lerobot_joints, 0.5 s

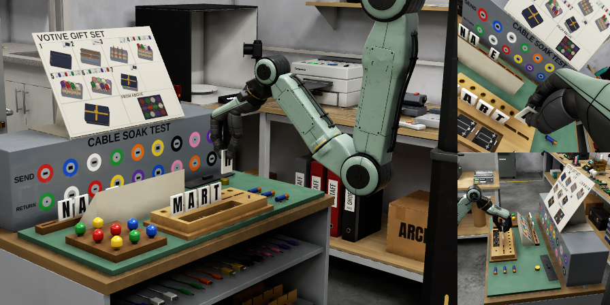R joints 3 0 136 -4 -98 5, 512 -20 178, 3 0 -100, 98 -17 3, 1, tips 19 45 148, 30 65 149, 8 66 149, -13 51 67. Torso joints 727. Base. Camera -462 1568 627, 51 -83 -24, -85 -52 1
{"j1.pos": 3.3, "j2.pos": -0.1, "j3.pos": 136.2, "j4.pos": -3.9, "j5.pos": -97.6, "j6.pos": 4.8, "grip.pos": 1, "thumb_x.pos": 19.3, "thumb_y.pos": 45.1, "thumb_z.pos": 148.1, "index_x.pos": 30.0, "index_y.pos": 65.0, "index_z.pos": 149.5, "middle_x.pos": 7.8, "middle_y.pos": 65.6, "middle_z.pos": 149.4, "ring_x.pos": -13.5, "ring_y.pos": 51.4, "ring_z.pos": 67.1, "t1.pos": 726.8, "forward.pos": 0.0, "left.pos": 0.0, "turn_left.pos": 0.0}

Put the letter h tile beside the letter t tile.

{"j1.pos": 3.6, "j2.pos": -5.7, "j3.pos": 130.0, "j4.pos": -3.7, "j5.pos": -85.9, "j6.pos": 5.4, "grip.pos": 0, "thumb_x.pos": 20.7, "thumb_y.pos": 57.9, "thumb_z.pos": 143.9, "index_x.pos": 28.9, "index_y.pos": 58.9, "index_z.pos": 147.1, "middle_x.pos": 7.6, "middle_y.pos": 59.7, "middle_z.pos": 146.6, "ring_x.pos": -13.4, "ring_y.pos": 50.6, "ring_z.pos": 67.6, "t1.pos": 726.9, "forward.pos": -0.1, "left.pos": 0.0, "turn_left.pos": 0.0}
